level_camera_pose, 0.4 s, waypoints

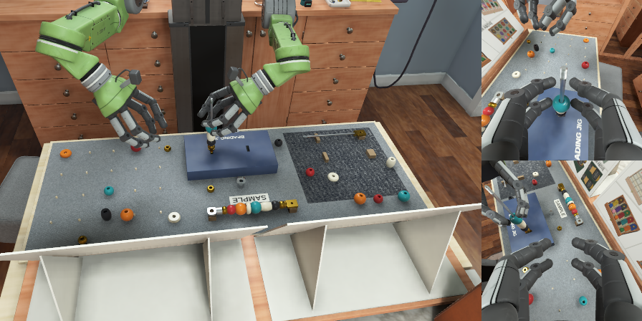R -163 573 641, 64 76 -12, -19 0 -98, 30, tips 18 -23 147, 18 23 147, -18 23 147, -18 -23 147. L -43 611 734, -78 57 -27, -33 0 94, 19, tips 18 18 147, 18 -17 147, -18 -22 147, -18 23 146. Base. Camera 757, 4 71 70, 100 -6 0
R459643410564576488481500402030t500500500i500500500m500500500r500500500 L489653433422557473467500594019t500500500i500500500m500500500r500500500 B500500500

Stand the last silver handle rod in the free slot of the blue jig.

Rt500499500 L489653433422557473467500594038t500509500i500490499m500496500r500504500
